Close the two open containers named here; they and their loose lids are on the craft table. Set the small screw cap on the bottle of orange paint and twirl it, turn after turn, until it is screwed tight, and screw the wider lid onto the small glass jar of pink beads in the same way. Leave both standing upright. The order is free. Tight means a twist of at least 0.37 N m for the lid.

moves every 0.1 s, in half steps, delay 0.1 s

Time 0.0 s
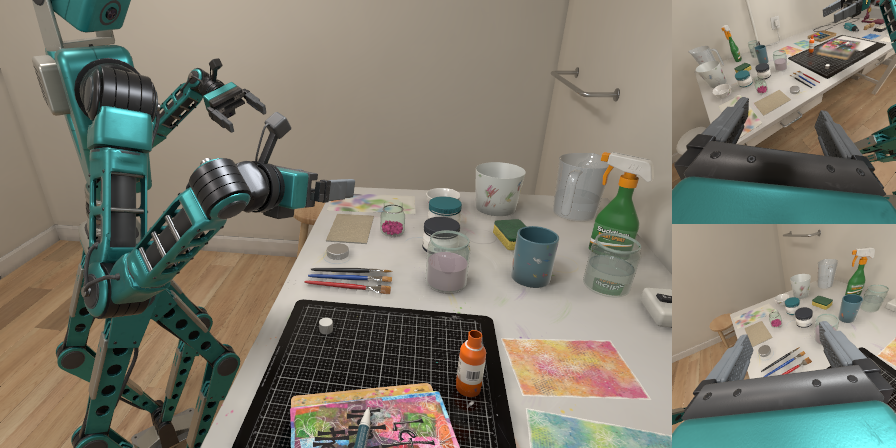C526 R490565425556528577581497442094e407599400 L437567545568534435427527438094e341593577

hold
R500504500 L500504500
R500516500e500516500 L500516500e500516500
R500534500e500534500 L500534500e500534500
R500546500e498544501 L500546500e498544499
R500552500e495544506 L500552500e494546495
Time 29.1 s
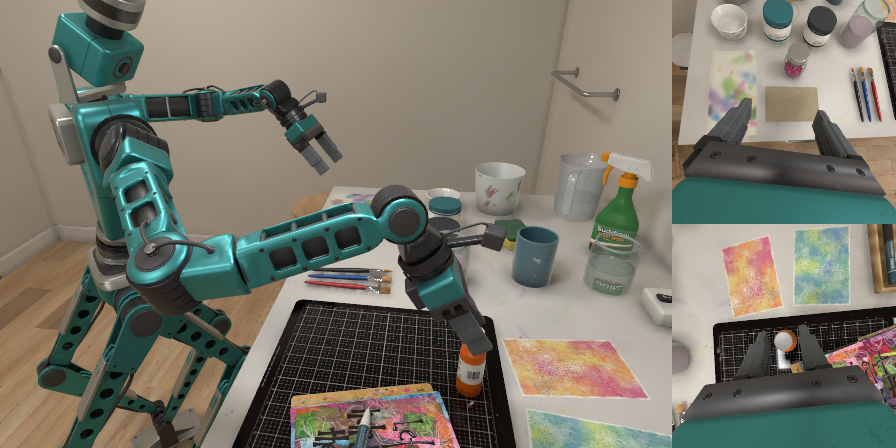C526 R543604373553585495490500401050e442574372 L491592521561576477465500406086e402565580

R500500500
hold
hold
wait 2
R502506499499500490500
R506514500497500478500
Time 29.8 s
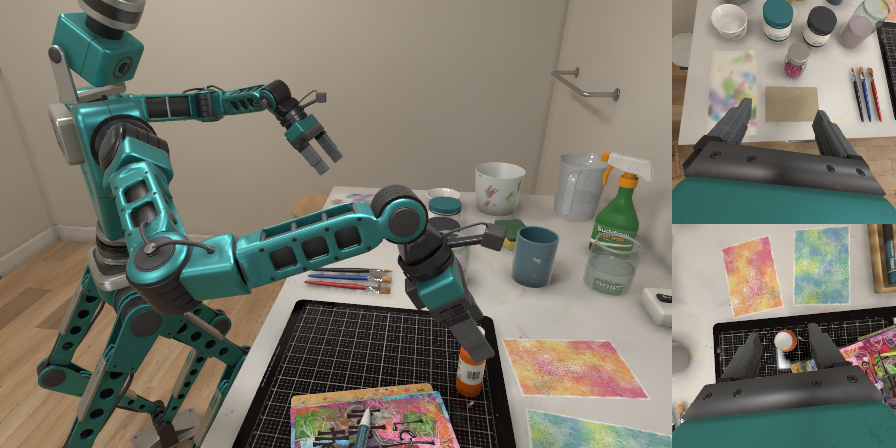C526 R543604373554584494490500401066e441575372 L491592521561576477465500406086e402565580

R506520500497500470500
R506520500498500465500
R506520498497500463500
R506520500497500461500
R506518500495500464500
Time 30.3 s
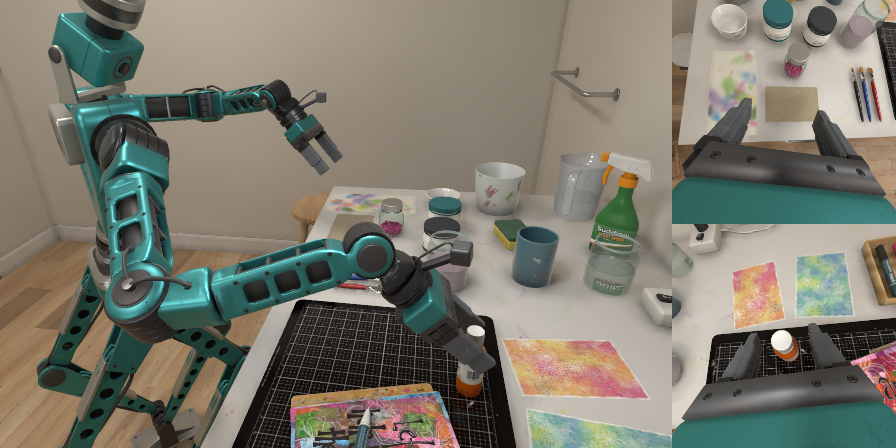C526 R545609373577564492489500401066e429590372 L491592521561576477465500406086e402565580

R506518500495500464500
R506518498497500463500
R504518499498500465500
R502516501498500471500
R502510501498500480500
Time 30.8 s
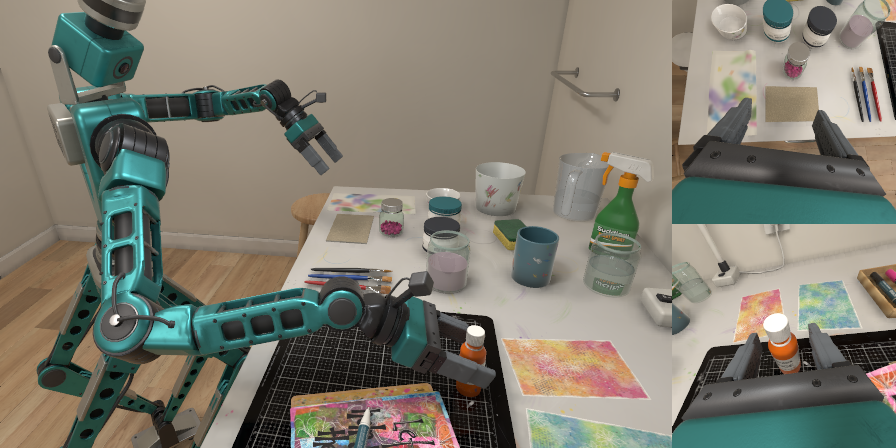C526 R546614373593534490489500401066e421604380 L491592521561576477465500406086e402565580

R500504500499500490500
hold
R500500500
hold
R500500500500500500493
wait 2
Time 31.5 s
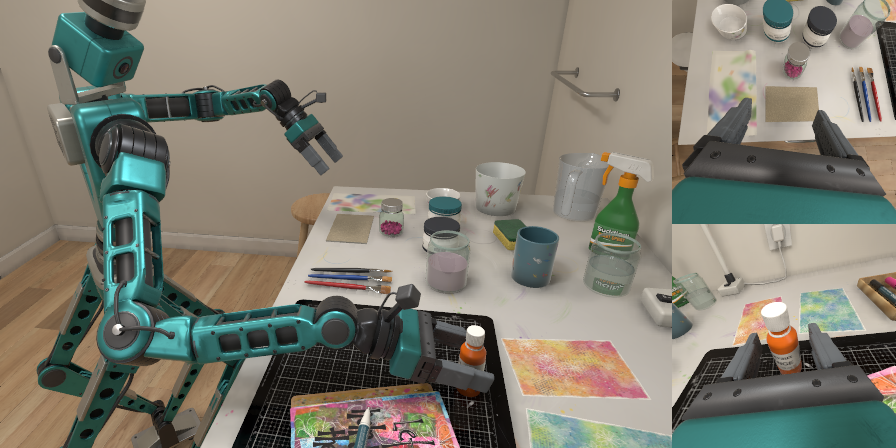C526 R546615373596528490489500401066e420606381 L491592521561576477465500406086e402565580

hold
R500500500500500500493
hold
R500500500500500500493
hold
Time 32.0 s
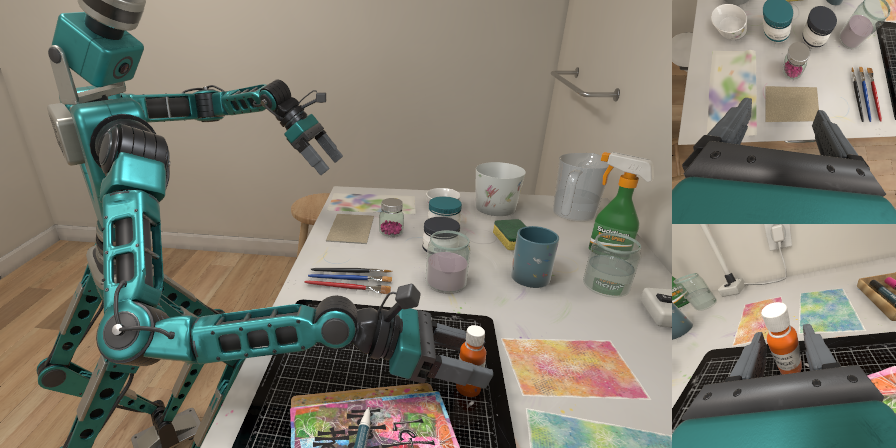C526 R546615373596528490489500401048e420606381 L491592521561576477465500406086e402565580

R500500500500500500493
hold
R500500500500500500493
hold
R500500500500500500493
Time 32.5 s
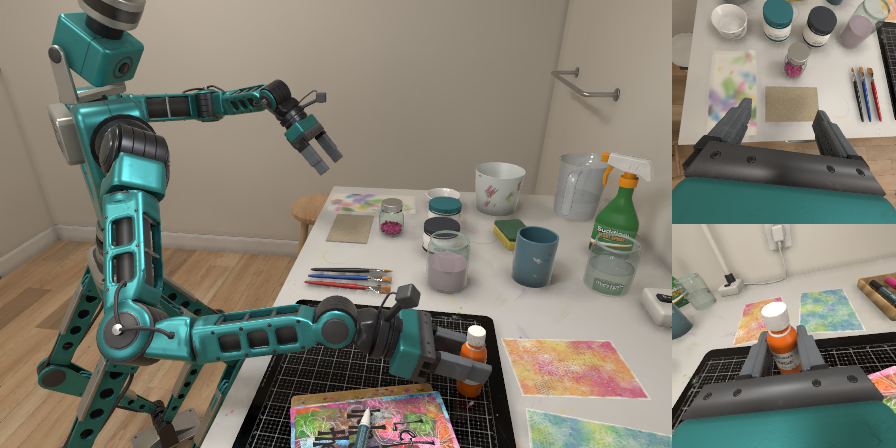C526 R546615373596528490489500401035e420606381 L491592521561576477465500406086e402565580

hold
hold
hold
R497476509500496500500 L499498496495490506460
R489454526500492500500 L496498495489480512460
R475462556500486500500 L495498491482472516460
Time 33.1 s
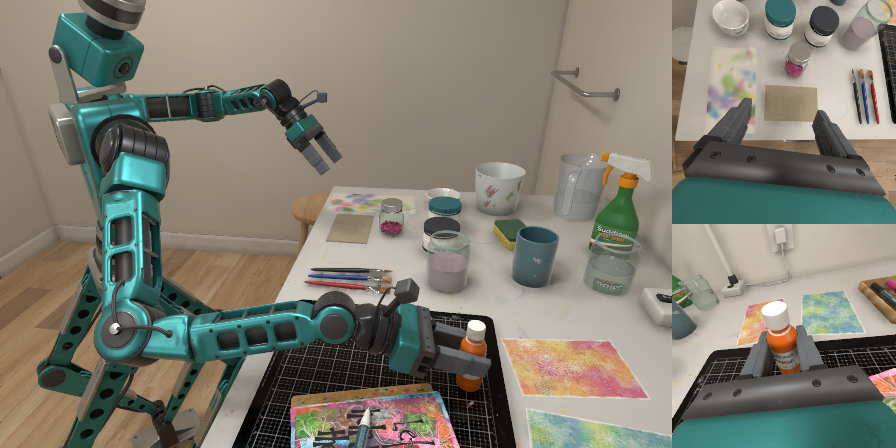C526 R545610376596528493492500400035e419604380 L491592520559578479472495404086e403565579

R465484584500480500500 L495500491481466520500
R458498596500476500500e464496492 L493498490482462522465
R457502601500474500500e465490488 L492496488480458523500
R455502601500474500500 L492498488479456521500
R456502601500474500500 L493500490481458520500
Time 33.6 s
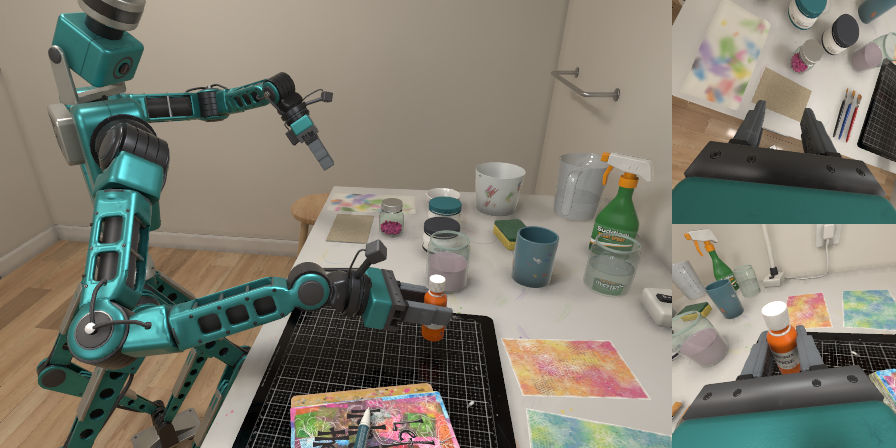C526 R534609401595528513514500401035e410604378 L489592517550585483513474404042e408563573

R456502601500474500500 L493498490484458522500
R455502601500474500500e485492492 L493496490486456521500
R456502601500472500500 L492496488485454519500
R453502600500474500500 L493498490485454519500
R453502600500474500500 L493498490487454519500
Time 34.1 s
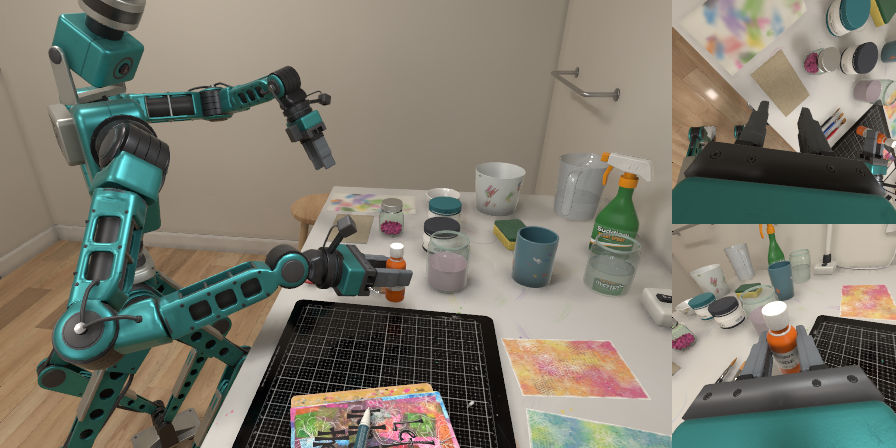C526 R521609430589528536538500407035e406604378 L487591514538592489556467424042e412561566

R455502599500474500500e506498500 L493498490489454518500
R455502599502474499500e513498500 L492496488489454518500
R453502600500474500500 L492496488489454518500
R452502598500474500500 L493498490491454517500
R452500598500474500500 L493496490493452517500
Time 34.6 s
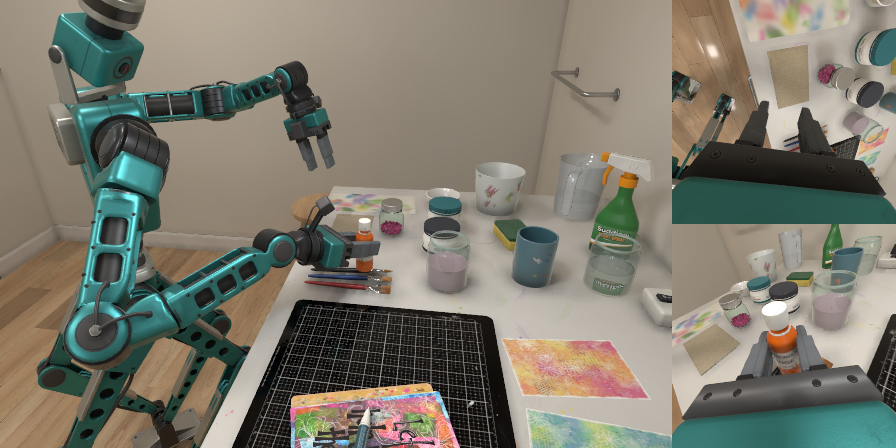C526 R508610457578528557559500419035e409606380 L485590511526596493588474460042e416559559

R452502598500474500500 L492496488493452517500
R452502598500474500500e527528527 L492496488494452516500e509480474
R452502598500474500500 L493498490496452516500e508466477
R452502598500474500500 L493496490496452516500e506462477
R450502597501474502500 L493496490498452513500e506466477
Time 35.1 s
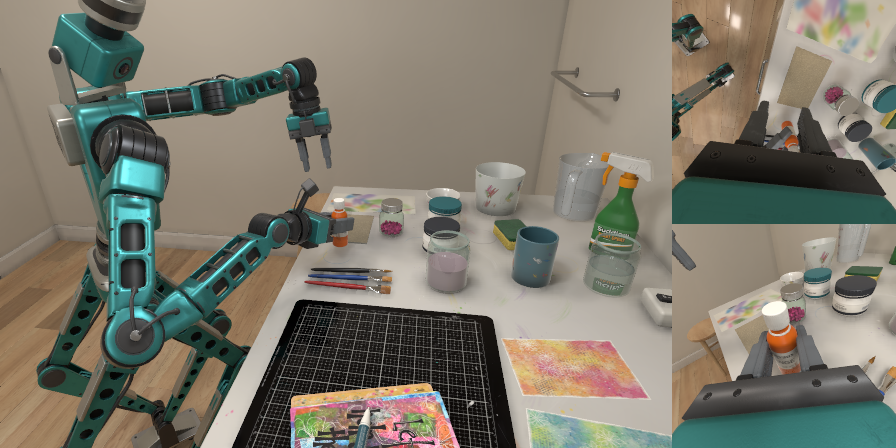C526 R495610485562528574577500436035e418613388 L483589508512599497599488506042e418552551

R451502594501474502500 L492496488498452513500e505472475
R454502589500476500500 L493496490500456513500e505480474
R461502579500478500500 L493498492502462512500
R471502557500484500500 L494498494500470508500
R483502534500490500500 L496498495500480506500e500486487
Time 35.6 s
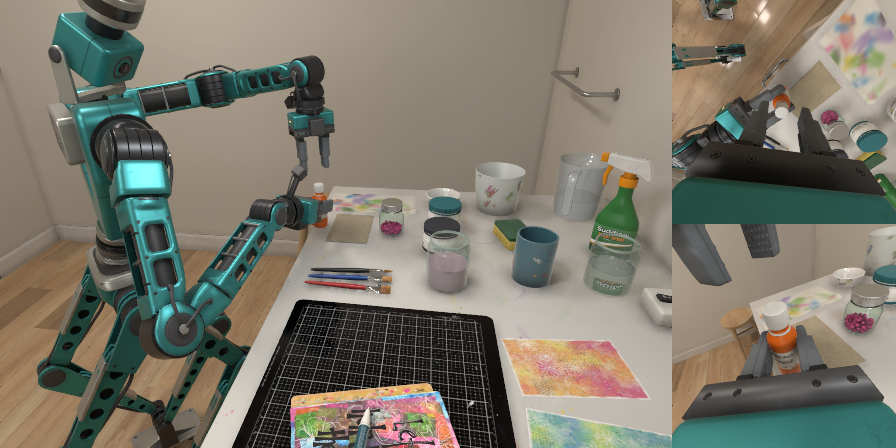C526 R484611507545528585588500453035e427619399 L481588505502600500590499543042e419548545

R493500517 L499498498501490504500
hold
hold
hold
L501522502
L501542504
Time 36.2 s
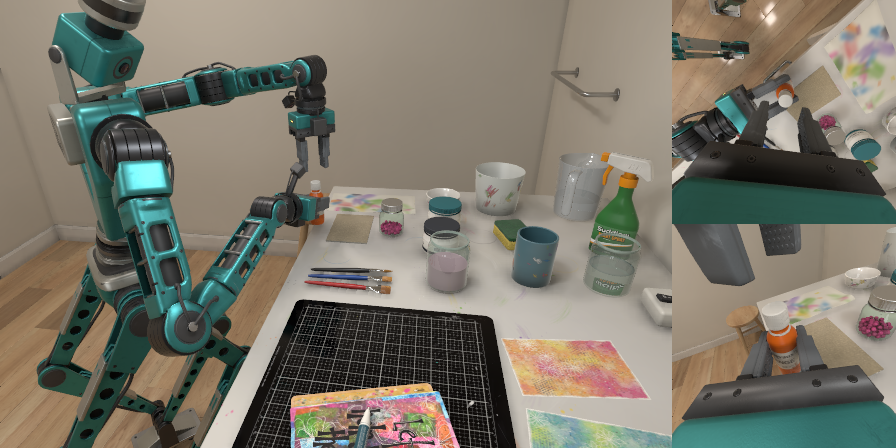C526 R483611510543528586589500455035e428619400 L481588505500600500588500547042e419547544

R500500500 L501542504
L501534502
L500530500
L500528500
L500518500
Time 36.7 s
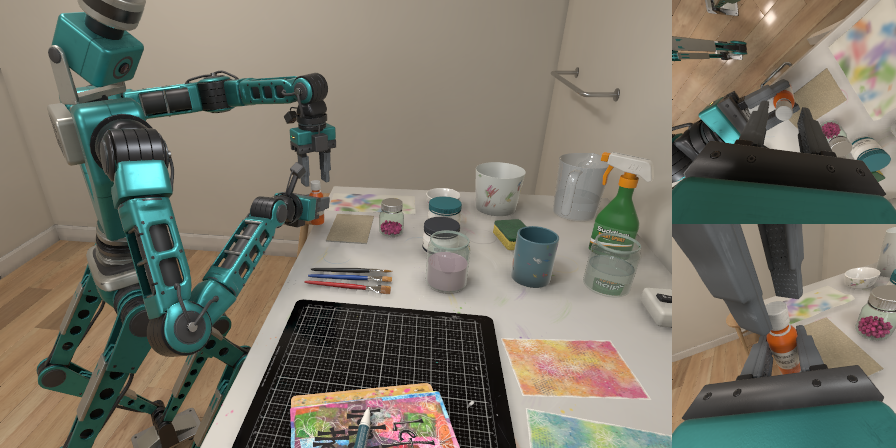C526 R483611510543528586589500455035e428619400 L481599506500600500588500547042e420552546

hold
hold
hold
L500500500500500500493
hold
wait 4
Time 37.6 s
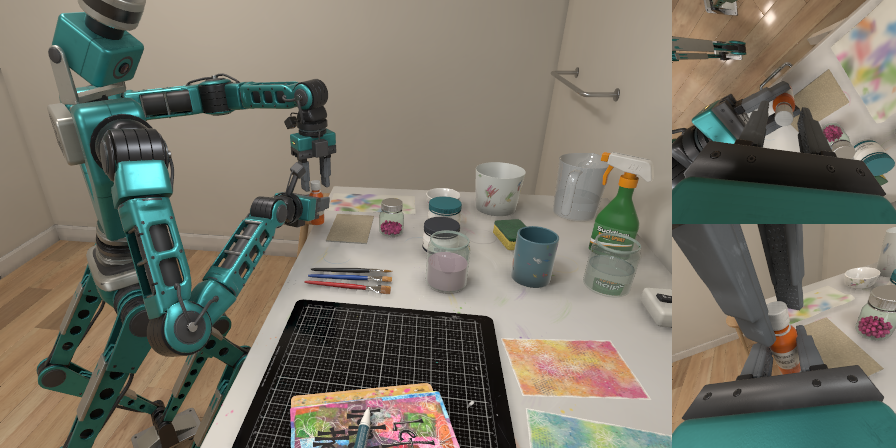C526 R483611510543528586589500455035e428619400 L481600506500600500588500547035e420553546

L500498500500500500493
hold
L500500500498500501493
hold
L500500500500500500493
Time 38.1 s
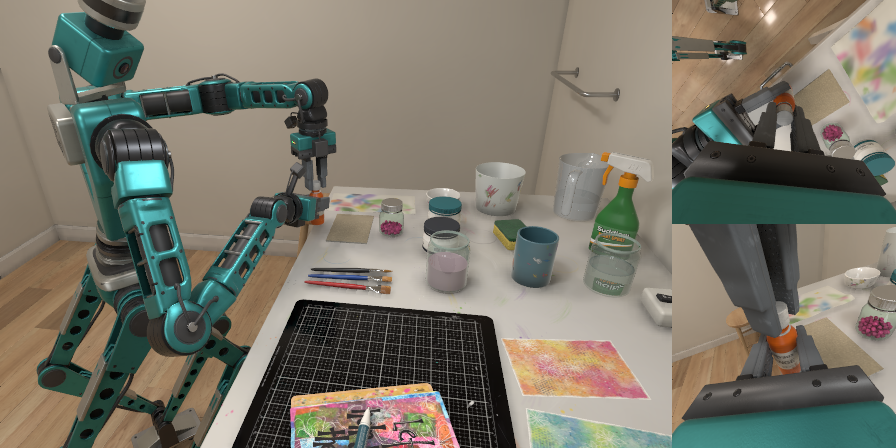C526 R483611510543528586589500455035e428619400 L481600506500600500588500547023e419553546

hold
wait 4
L500502500
L500502500500508500500
L500502500500546500500
L500502500500584500500
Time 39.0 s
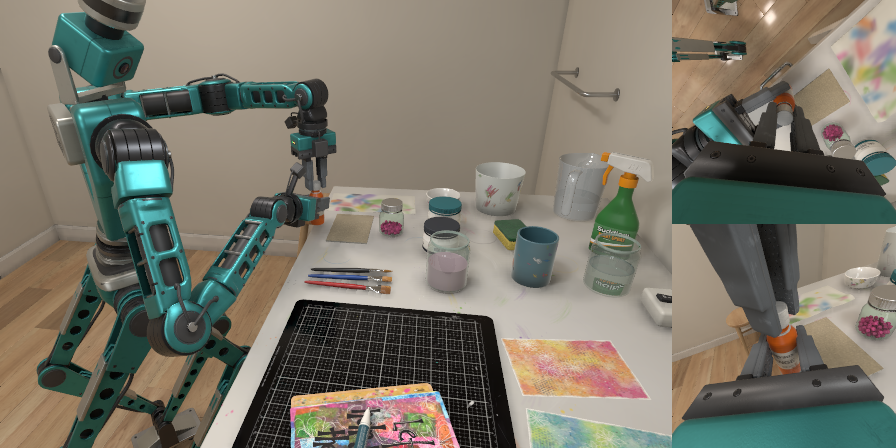C526 R483611509543528586589500455035e428619400 L481600506500600500591500541023e419552546

L500502500500602500500
L500502500500606500500
L500502500500606500500
L498502501500606500500
L498502501500606500500
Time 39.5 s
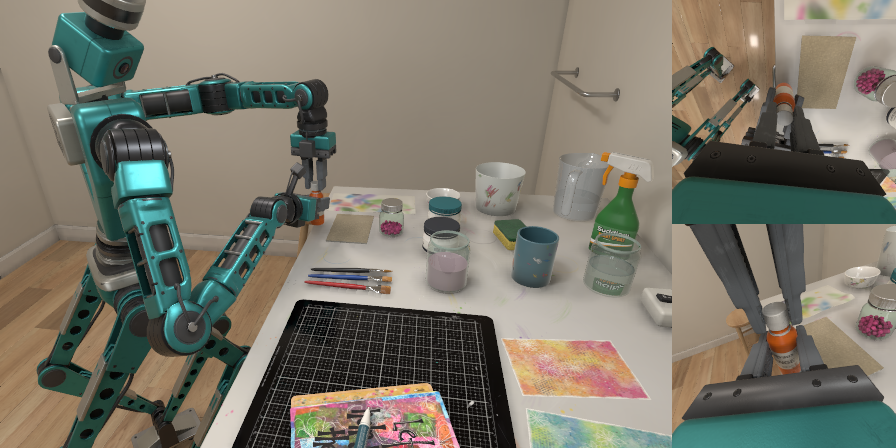C526 R483611509543528586589500455035e428619400 L481601506500600500585500447023e419552546

L500502500500606500500
L500502500500606500500
L500502500500606500500
L500502500502606499500
L500502500502606499500
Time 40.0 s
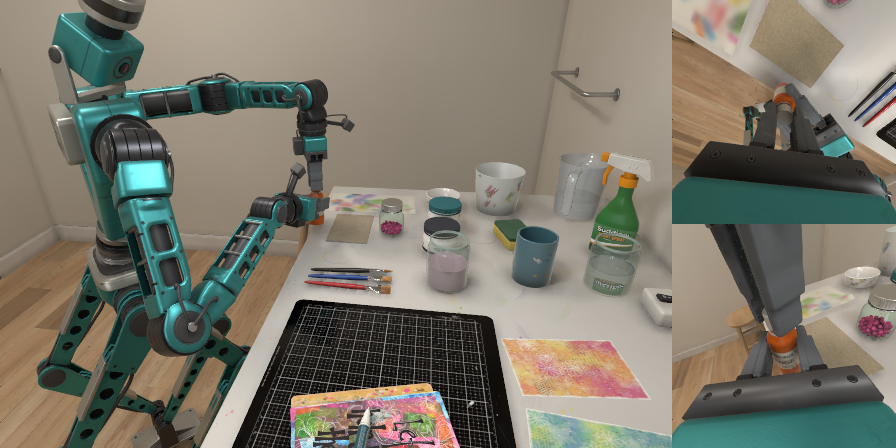C526 R483611510543528586589500455035e428619400 L481601506500600499501499400023e419552546

L500502500502608501500
L500502500501608502500
L500502500500606500500
L500502500500606500500
L500502500502606499500
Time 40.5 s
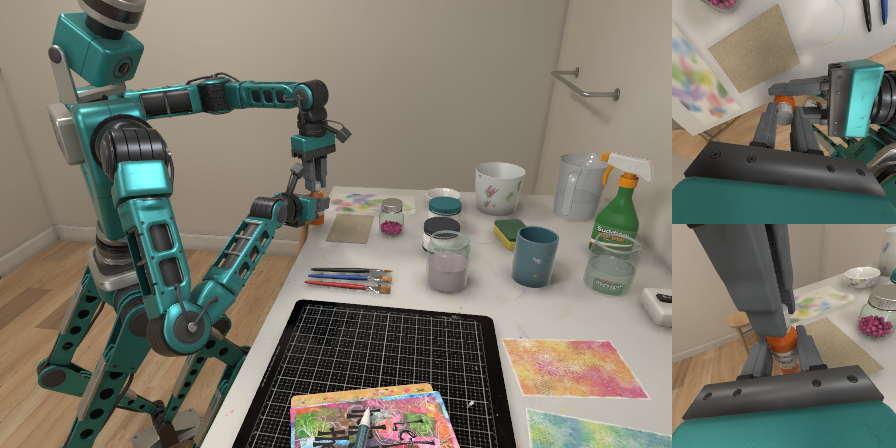C526 R483611510543527586589500455035e428619400 L481601506500600499415500447023e419552546

L500502500502606499500
L500502500500606500500
L500502500500606500500
L500502500502606499500
L500502500502606499500
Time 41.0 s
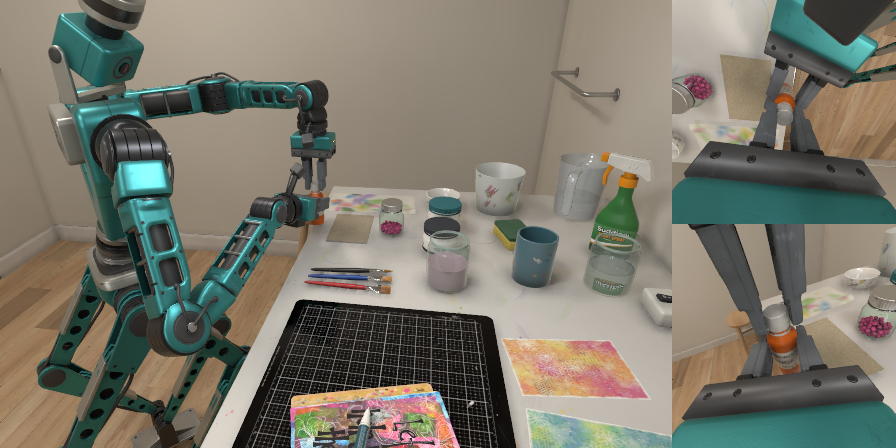C526 R483611510544527586589500455035e428619400 L481601506500600500410500544023e419552546

L500502500500606500500
L500502500500606500500
L500502500500608500500
L500502500500602500500
L499502498500564500504
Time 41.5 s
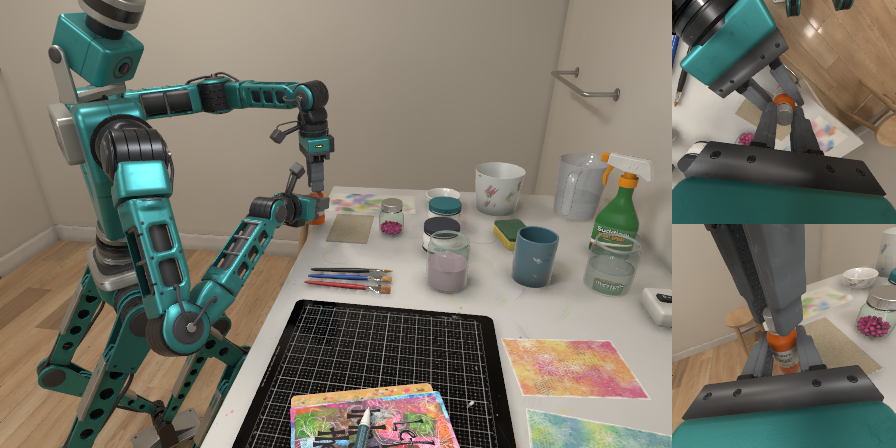C526 R483611509545528585589500454034e427620401 L481601506500600500488500599023e419551546

L500500500499524498500
R496498501500496500493 L499500498
R496498501500496500504
hold
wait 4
L502502499500504500519
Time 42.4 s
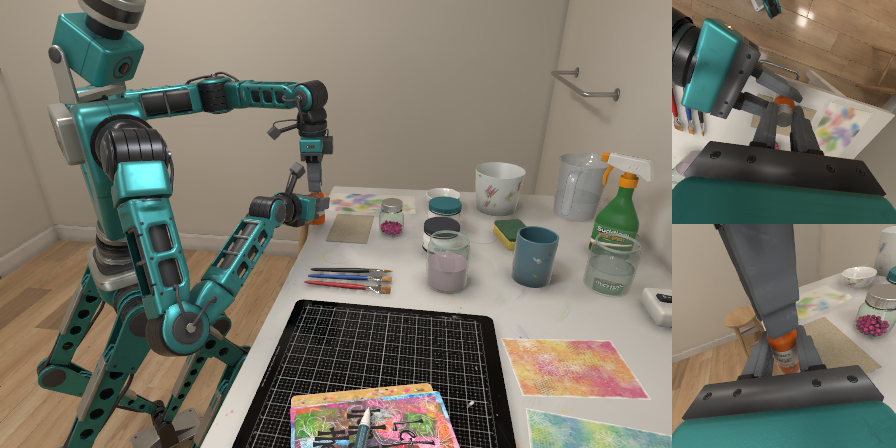C526 R483611509545528585588500453033e427620401 L481601506500600500506500600023e419551546

hold
hold
R502502499500498500500
hold
R500500500
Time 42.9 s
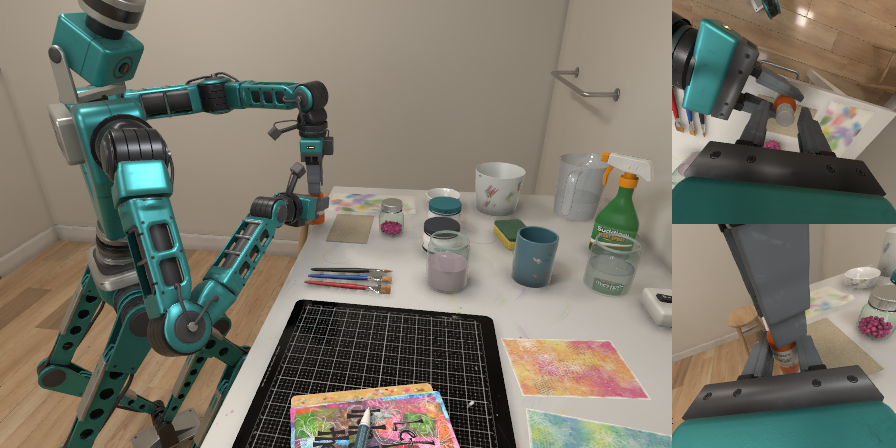C526 R483611509543528586589500455033e428619400 L481601506500600500508500600042e419552546

hold
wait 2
L495468504499492496500
R501500498 L488440508497482490500
R509500481500506500500 L477450515492464480500e476490574
R518500463500510500500 L469474522485448471500e464506601
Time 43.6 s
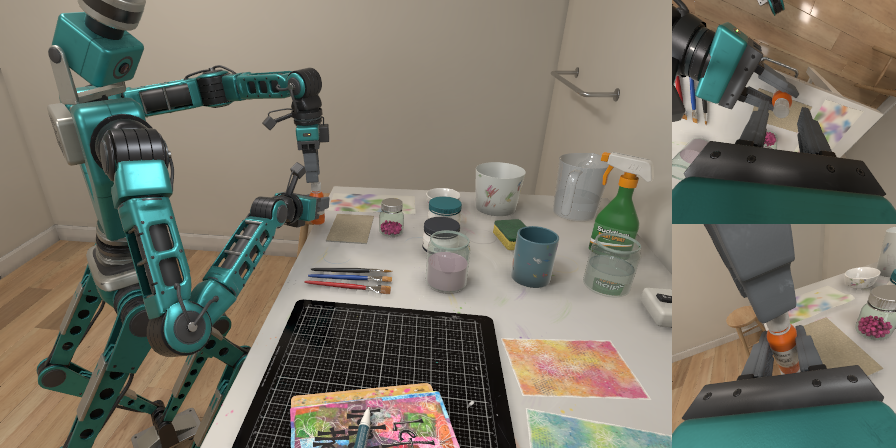C526 R484611508545528585588500453033e427619399 L478593508509600498492503600042e417548555

R526498448500514500500 L462482526477438467500
R540498425500520500500 L454480529468428464500
R549498406500524500500 L449480530456424465500
R551498399500526500500 L449478530445426469500
R552496396500528500500e457474463 L452478527444434473500
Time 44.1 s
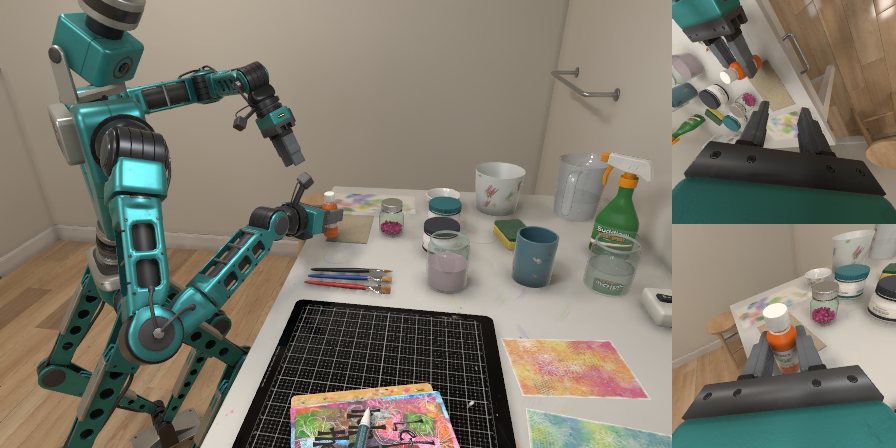C526 R494610486560528575578501438033e418613388 L466587516547587483440545566042e399554584

R552498396499528498500e461476468 L458482521451450482500
R552498394499528498500e463480476 L472488513463468488500
R552498394500528500500e466484483 L487496506482486495500
R552498394500528500500e471486488
R552498394500528500500e478490490
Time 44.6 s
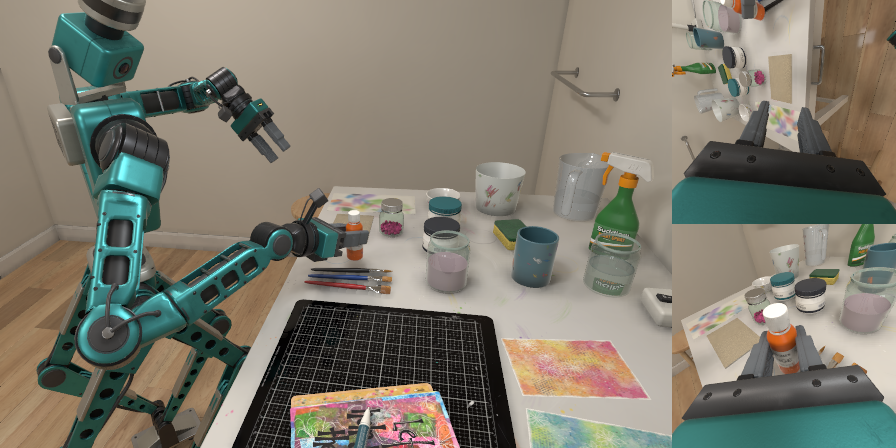C526 R508609457577527558560500420033e409606381 L460584520561575475433566534042e388561593

R552500394500528500500e483492493
R552500394500528500500e487496498
R550498395500528500500e492498500
R547498394500528500500e498500501 L500500500
R547498394500528500500e504502501
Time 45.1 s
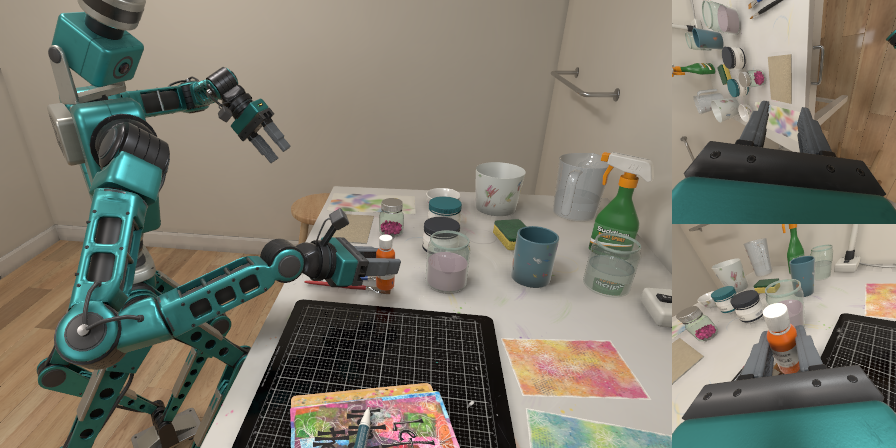C526 R522609428589528536537500407033e406604379 L460584520561575475433566534042e388561593

R548498396500528500500e511504503
R548496396500528500500
R548496396500528500500
R548498396500526500500
R546498396500526500500e532502503
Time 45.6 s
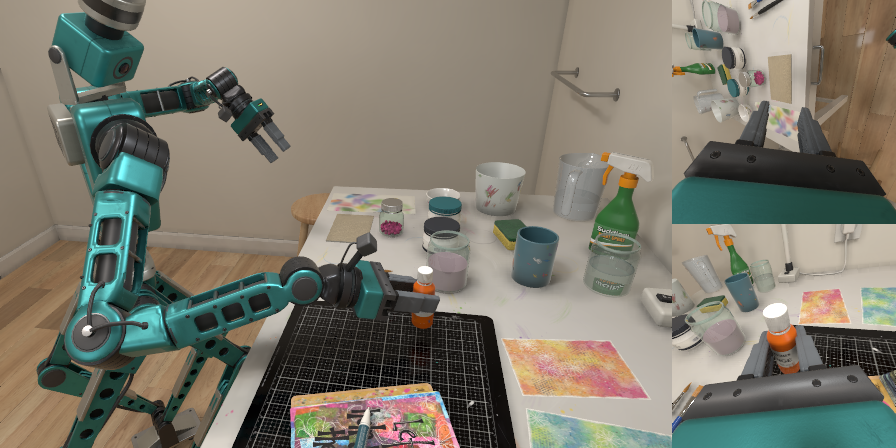C526 R535609398595528512512501401033e411606380 L460584520561575475433565534042e388561593

R544498397500526500500e535500504
R543500399498526501500e538502507
R537508416498522499500e536504508
R524518447499516498500e524508510
R511526474500508500500e512510511
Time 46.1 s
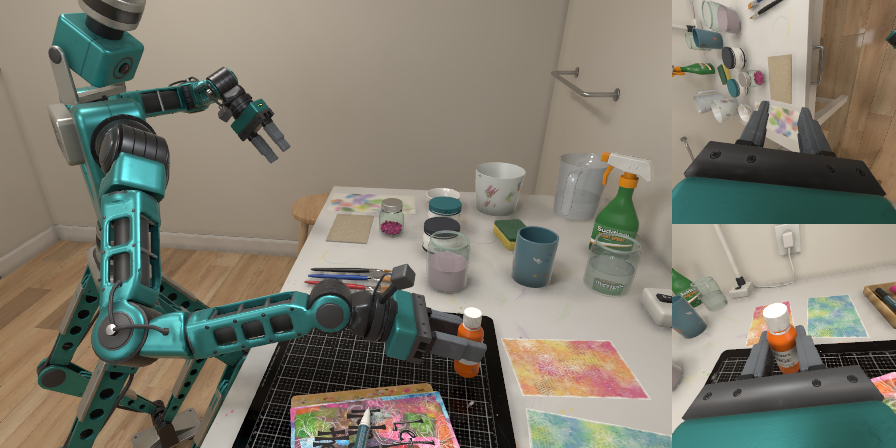C526 R546610374596527491491500400033e420606381 L460584520561576475433565534042e388561593

R503528491e503510510
R502526499e500506506
R501514502e499504504
Re501502502
hold
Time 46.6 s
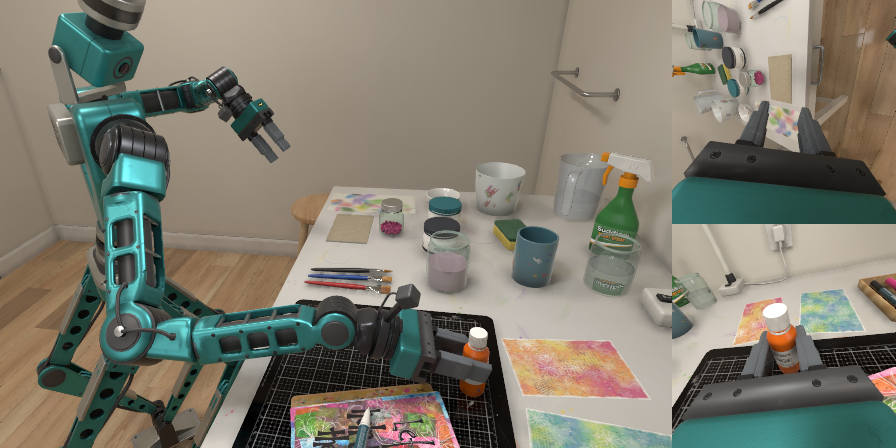C526 R546615373596527490490500400033e421607383 L460584520561575475433566534042e388561593

R500502500
R500502500500500500533
hold
hold
hold
hold
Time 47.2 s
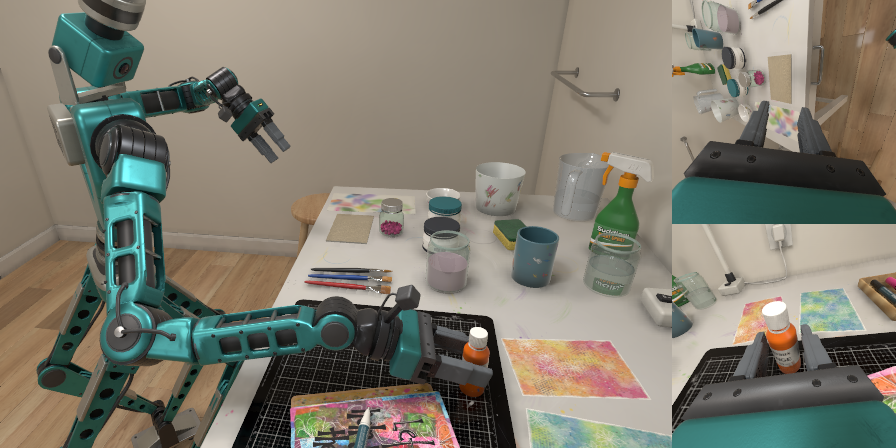C526 R546616373596528490490500400056e420607383 L460584520561575475433565534042e388561593

hold
hold
hold
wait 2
R475480501502500514500
R451458502504502528500
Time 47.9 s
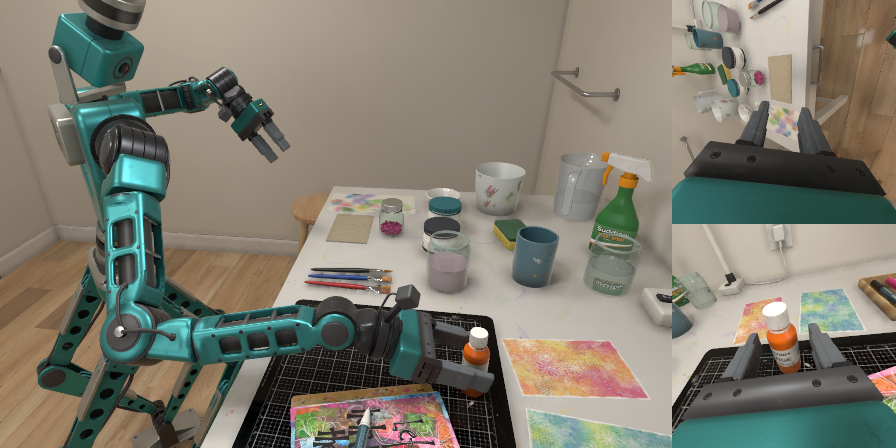C526 R544614373594532491490501401066e419606381 L460584520561576475433565534042e388561593

R441444499503504537500e483450457
R442442495505508543500e499440456
R450438488506512546500
R457440484508514546500
R466448485507514538500
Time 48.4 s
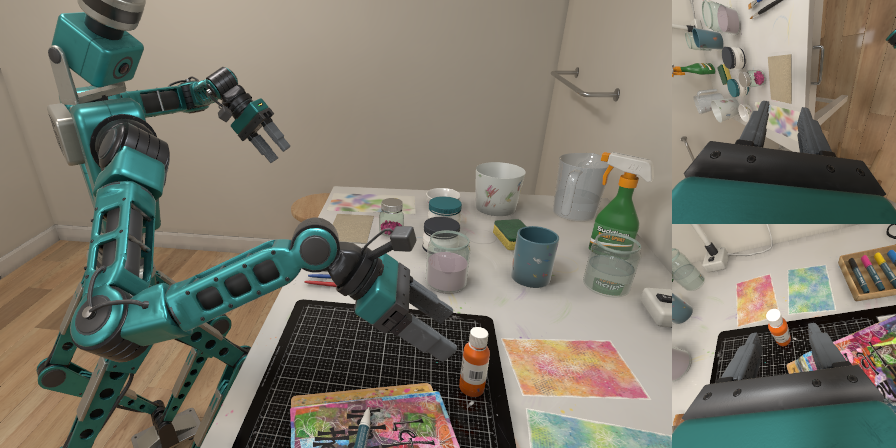C526 R530598371574565486482500402066e422591371 L460584520561575475433565534042e388561593

R475460487505510530500
R487478491503506518500
hold
R500500500
hold
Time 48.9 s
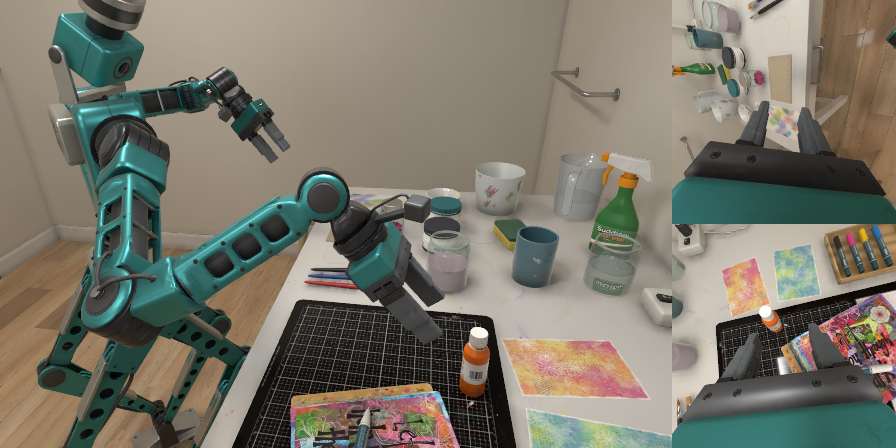C526 R526592369564576485476500403066e427585370 L460584520561575475433565534042e388561593

hold
hold
hold
hold
hold
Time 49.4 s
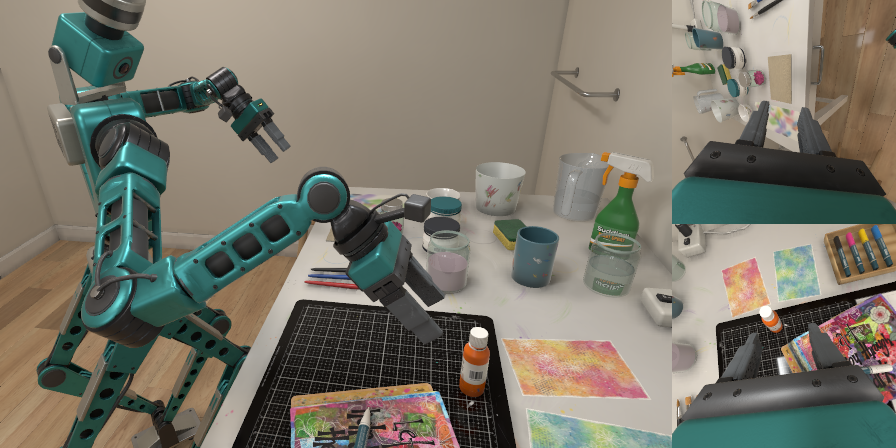C526 R526592370564576485477500403066e427585370 L460584520561575475433565534042e388561593

hold
hold
hold
hold
hold
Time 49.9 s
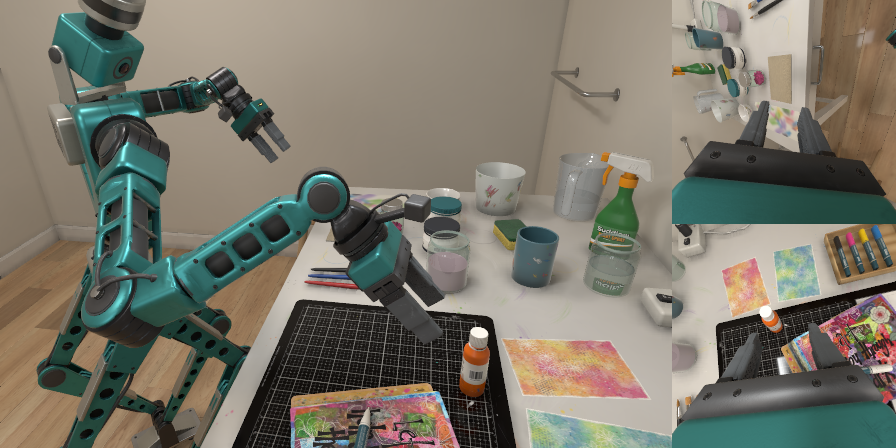C526 R526592370564576485477500403066e427585370 L460584520561575475433565534042e388561593

done
